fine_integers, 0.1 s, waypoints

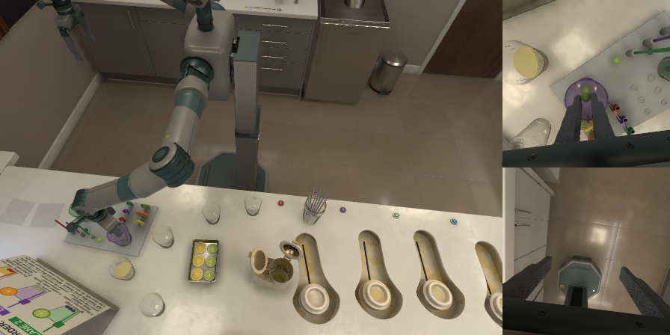R 621 1 397, 0 0 -100, 0 -100 0, 128. L 329 729 105, 0 0 -100, 86 -51 0, 17. Base. Camera -222 1100 1202, 4 -55 -83, -100 -9 1
62062,112,39651,31400,-5,-26,12800,32878,72945,10472,27239,15597,17,1689,0,0,0

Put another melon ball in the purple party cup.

62046,110,39651,31406,-4,-17,12800,32928,72935,7422,27251,15601,33,1530,8,-21,7
